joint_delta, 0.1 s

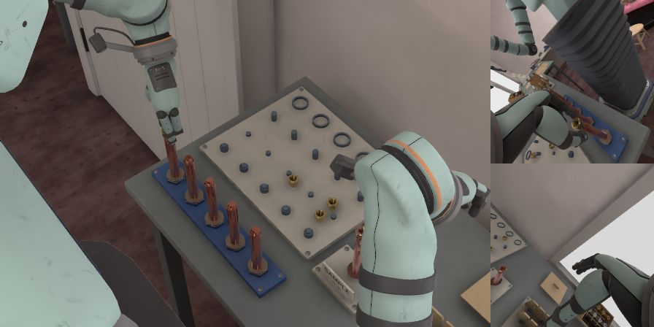R joints 31 13 -18 121 62 -142 86, 448 -130 269, 0 0 -100, 100 0 0, 81, tips 13 -10 103, 18 89 104, 3 90 105. L joints 41 75 -67 96 139 -70 -76, 348 312 121, -1 1 -100, 27 96 0, 15, tips 13 -20 104, 13 -59 106, 5 -36 62. Torso joints 378. Base. Camera 2 -404 998, 35 52 -78, 80 -61 -4

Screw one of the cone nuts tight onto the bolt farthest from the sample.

R500501499499499502499500t500500500 L453565497585418740622501t500500500i500500500m500500500 B500500500
